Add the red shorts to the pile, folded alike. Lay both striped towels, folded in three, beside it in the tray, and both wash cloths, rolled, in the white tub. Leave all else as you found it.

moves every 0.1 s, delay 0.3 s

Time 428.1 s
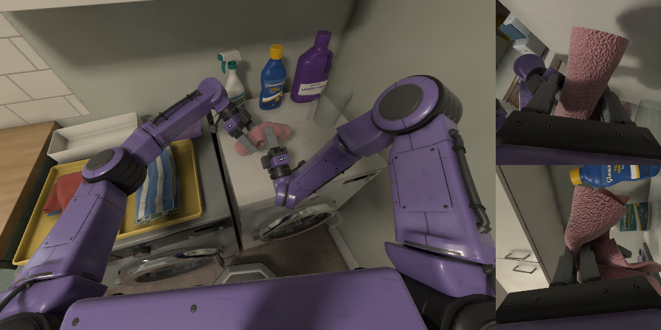C555 R514599358474463589489593536013e567545311 L508614353566565461533521592064e427580303 E495555

L500500500
L500500500500500500497
hold
L500500500500500500497
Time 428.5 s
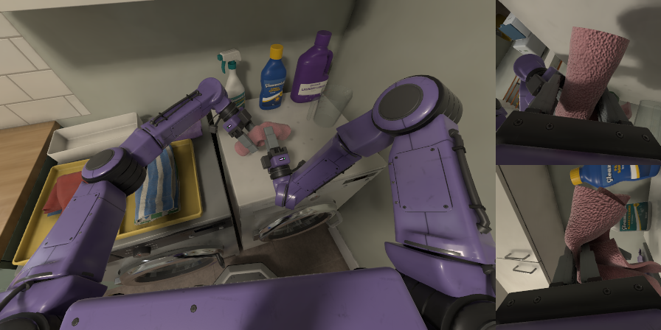C555 R514599358474463589489593536013e567545311 L508614353566564461533521592058e427580303 E495555

hold
L500500500500500500497
hold
L500499500500500500497
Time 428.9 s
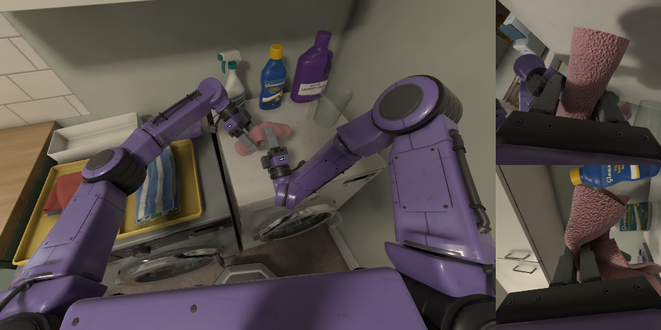C555 R514599358474463589489593536013e567545311 L508614353566564461533521592049e427580303 E495555

hold
L500499500500500500497
L500500499
L500500499500500500497
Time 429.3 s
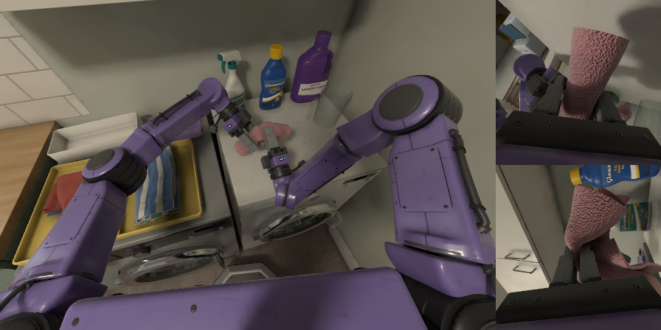C555 R514599358474463589489593536013e567545311 L508614353566564461533521592043e427580303 E495555

hold
L500500500500500500497
hold
L500500500500500500497
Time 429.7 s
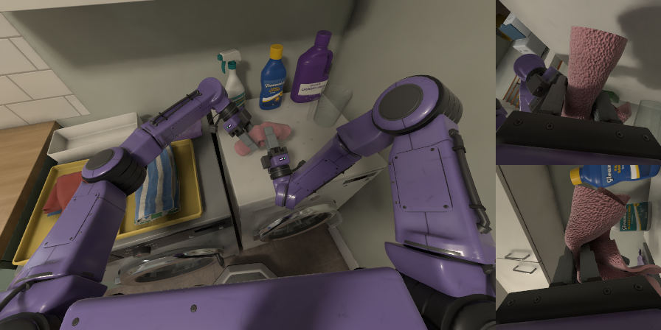C555 R514599358474463589489593536013e567545311 L508614353566564461533521592040e427580303 E495555

hold
hold
hold
L500500500500500500497
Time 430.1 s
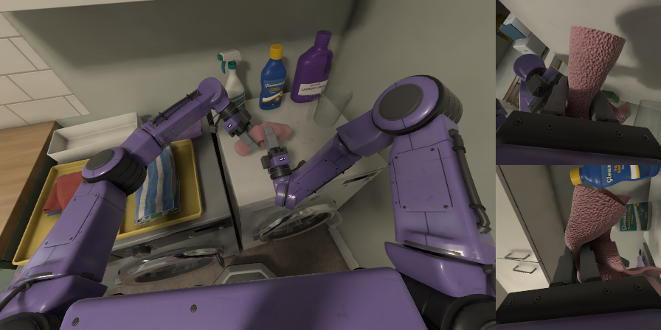C555 R514599358474463589489593536013e567545311 L508614353566564461533521592034e427580303 E495555

hold
L500500500500500500497
hold
L500500500500500500497
hold
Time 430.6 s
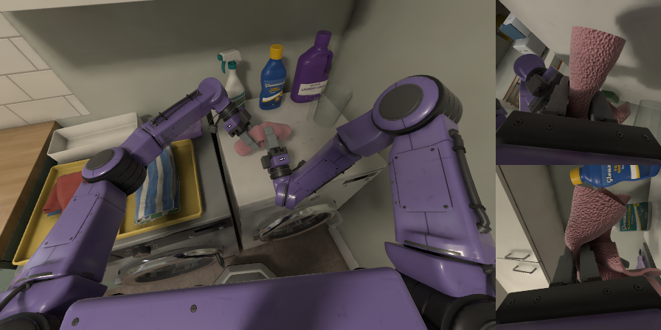C555 R514599358474463589489593536013e567545311 L508614353566564461533521592028e427580303 E495555

L500500500500500500497
hold
L500500499500500500497
hold
hold
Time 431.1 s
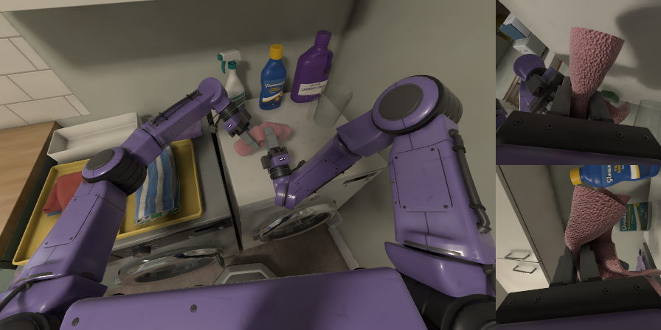C555 R514599358474463589490593536013e567545311 L508614353566564461533521592023e427580303 E495555

L500499500
hold
hold
L500500500
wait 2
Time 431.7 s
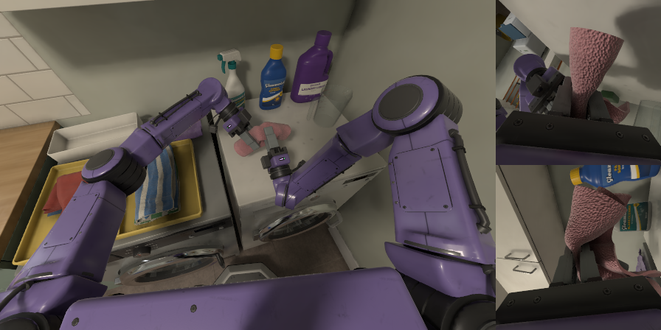C555 R514599358474463589490593536013e567545311 L508614353566564461533521592023e427580303 E495555

hold
L499499499499499503500
L497499498498497506500
L495498497496495511500
L494497496495493514500
L494495496494492516500
L494495495493492517500
L494495495493492518500
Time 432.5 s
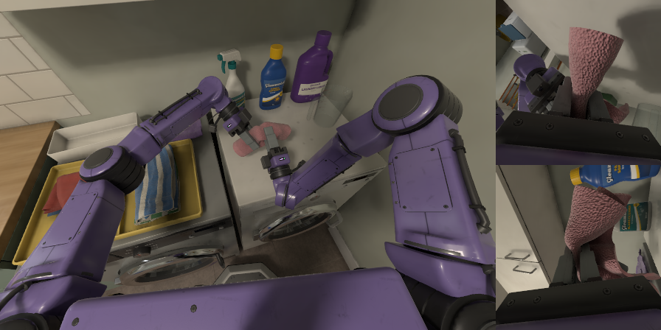C555 R514599358474463589489593536013e567545311 L507613352561569462527527592023e426577303 E495555

L494495495493492518500
L494495496493492518500
L494494496493492517497
L495493495493492517500e514486501
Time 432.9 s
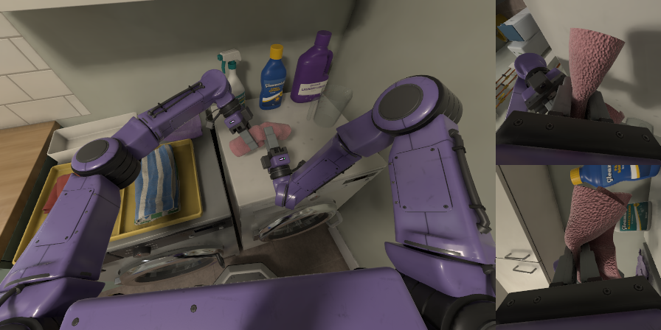C555 R514599358474463589489593536013e567545311 L505612351552576462513537592023e428571304 E495555

L496493495493492517500e517487501
L497494496494494515500e516490499
L497495497496495512500
L498497498498497508500
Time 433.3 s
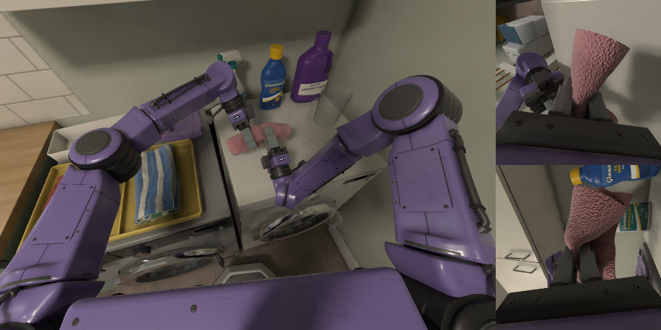C555 R514599358474463589489593536013e567545311 L503610349540582459496546589022e432566304 E495555

L499499499499498504500
hold
hold
hold
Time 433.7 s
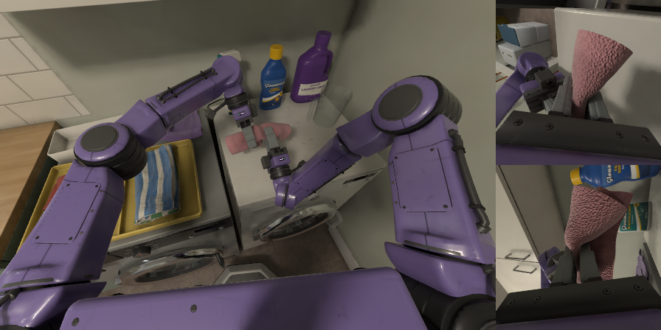C555 R514599358474463589489593536013e567545311 L502609348531585458485548586022e435563304 E495555

hold
R500500499500500500505
hold
hold
hold
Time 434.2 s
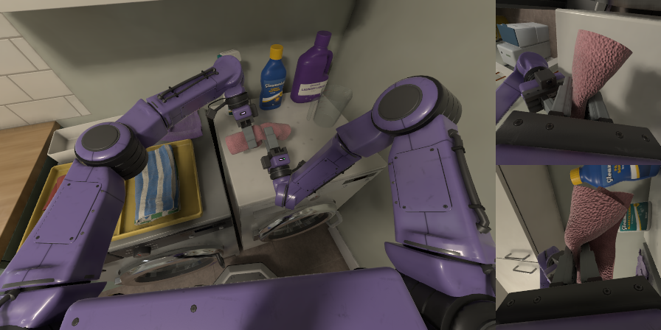C555 R514599358474463589489593536017e567545311 L502609348531585457485549586022e436563304 E495555

R500500500500500500514
R500500499
R500500499500500500514
R501499498
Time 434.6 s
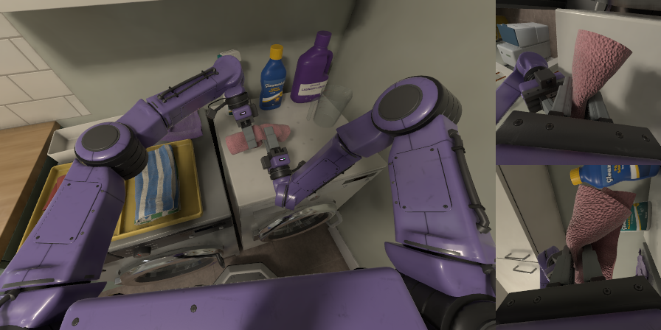C555 R514599358474463589489593536032e567545311 L502609348531585457485549586022e436563304 E495555

R501499497500500500510
R502500496499500500500 L500500500502500500500
R502501494497500499500 L499499501504499501500
R504501491494500498500 L498499502507499502500
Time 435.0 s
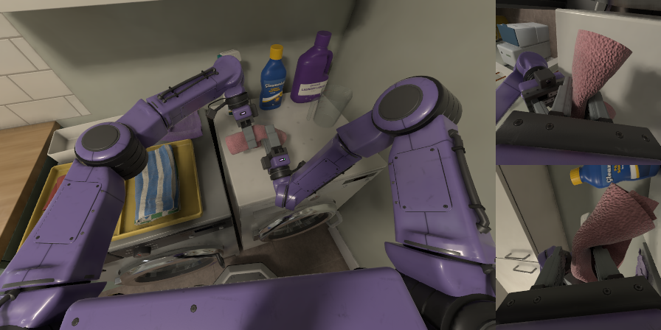C555 R514599357474463589489593535056e568545311 L503609348531585457485549586022e436563304 E495555

R506500486492500497500 L497498502508498502500
R509500480492500497500 L496497502510498503500
R511500476491500498503 L495496503510498503500
R513500472491500498500 L494495504510498503500
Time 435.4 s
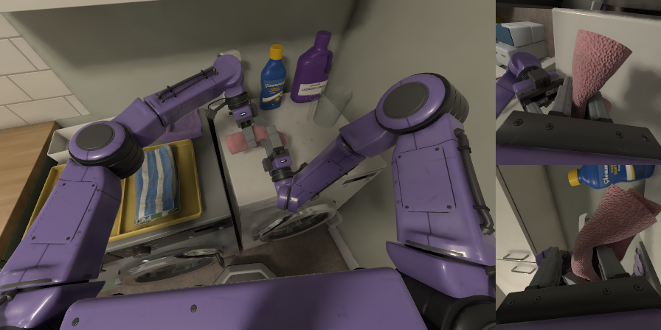C555 R515600355473468591491595530056e568542310 L502609349530588463483543589022e433562304 E495555

R513499472492500498500 L495495503509498503500
R512499474494500498500 L495495503508498502500
R509499480495500498500 L496496502506498502500
hold
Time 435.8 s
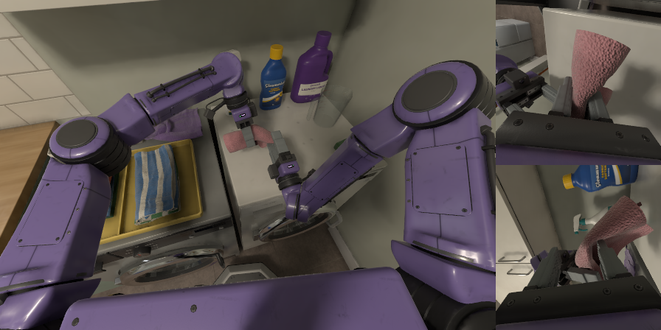C555 R519600346472479594494598520059e572537307 L500607350527593474480532592022e428559303 E495555

R502500495
hold
R500500500
hold
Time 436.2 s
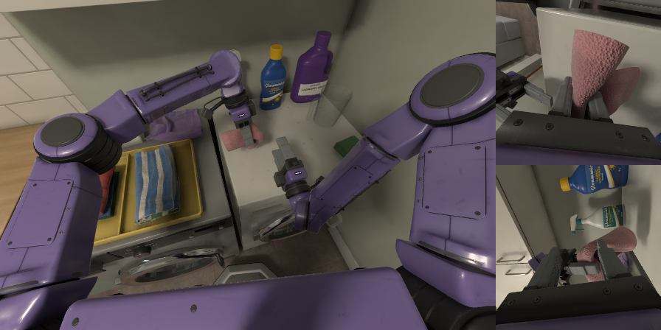C555 R522600341472483594495599516059e574535306 L499606350526594479477527594022e426557303 E495555

hold
hold
hold
hold
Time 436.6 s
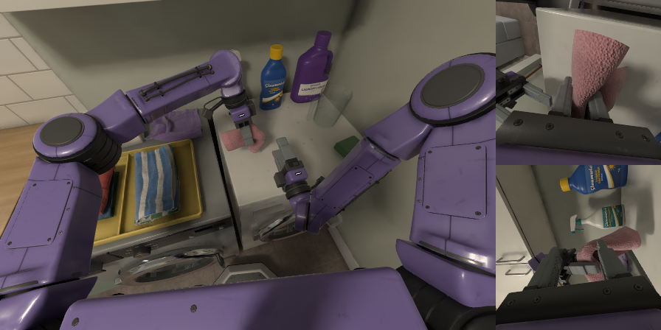C555 R522600341472483594495599516059e574535305 L499606350526594479477527594022e426557302 E495555

hold
hold
hold
hold
